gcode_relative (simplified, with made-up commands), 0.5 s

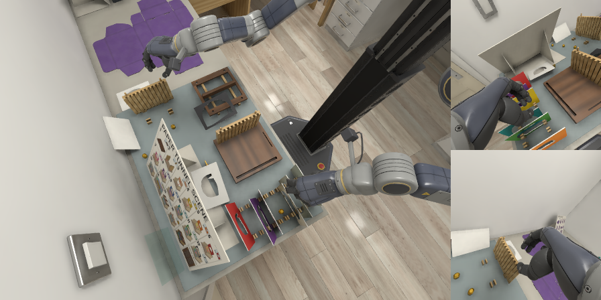R 625 -302 267, 31 -13 -94, 57 -77 30, 30, tips 15 25 124, 24 69 125, 6 70 125, -10 40 66, -21 39 60. L 409 202 203, -3 -26 -97, -99 11 0, 12, tips 15 -33 124, 23 -60 125, 6 -60 126, -10 -40 66, -21 -39 60. Base. Camera 640 211 813, -14 -30 -94, -89 46 -1

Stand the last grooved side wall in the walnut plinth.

T1 G91 G1 X50.9 Y-55.8 Z-89.7 A14.1 B4.4 C-28.7 S29.9
